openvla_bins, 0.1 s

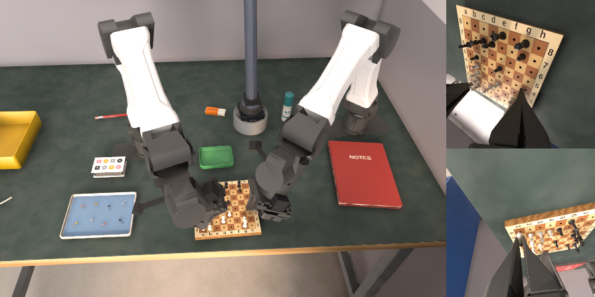R -48 169 779, 48 54 69, -10 -74 66, 7. L 61 135 825, -40 76 51, 90 23 37, 0. Camera 720, 0 -68 -73

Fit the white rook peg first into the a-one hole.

128 128 128 128 128 128 11 128 128 128 128 128 128 0
